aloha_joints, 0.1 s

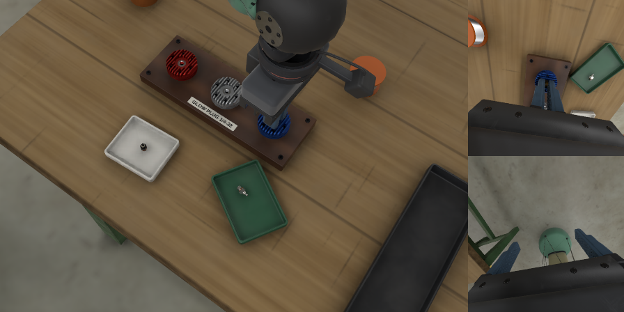R joints 105 31 -83 112 -73 98 -97, 641 3 236, 0 0 -100, 0 -100 0, 110. L joints 113 78 -115 87 95 -87 -170, 721 736 49, 0 -1 -100, 4 -100 1, 7. Torso joints 540. Camera 873 446 619, -25 33 -91, 76 65 3
[1.971, 1.356, -2.008, 1.511, 1.659, -1.523, -2.971, 0.06, 1.826, 0.533, -1.450, 1.951, -1.277, 1.715, -1.689, 1.00, 0.540]

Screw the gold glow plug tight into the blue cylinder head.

[1.971, 1.355, -2.007, 1.508, 1.661, -1.525, -2.973, 0.20, 1.826, 0.533, -1.450, 1.951, -1.277, 1.715, -1.689, 1.00, 0.540]
